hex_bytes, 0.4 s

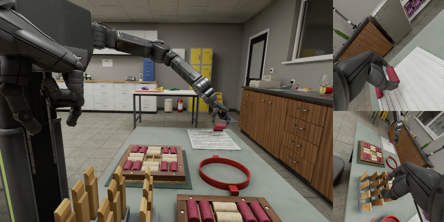R -139 59 203, 0 100 0, 64 0 77, 15, tips 12 20 104, 13 60 105, 5 36 62, -9 34 55, -18 32 50. L 261 223 774, 0 100 0, -99 0 11, 28, tips 13 -11 105, 13 -67 106, 5 -37 58, -8 -34 52, -18 -33 47. Base. Camera 301, 0 21 98, 100 -2 0

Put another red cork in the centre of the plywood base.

800800800800800800CEF800800800800800800800800800800800800800800800BB2B197EB80F800C96D588008008008008008008007FF7E98018027E47FD7F27DB800800800
